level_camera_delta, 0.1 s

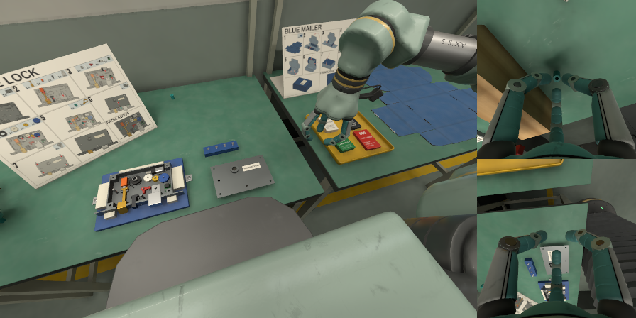R 220 371 338, 0 100 0, -33 0 -94, 35, tips 0 -26 147, 22 13 147, -22 13 147. L -682 501 154, 0 100 0, 96 0 28, 21, tips 0 19 146, 16 -9 146, -16 -9 146. Base. Camera 540, 0 82 57, 100 0 0

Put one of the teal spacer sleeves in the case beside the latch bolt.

R500500500500500500499t500500500i501500500m500500500 L502513501500500500501t500500500i500500500m500500500 B500500500
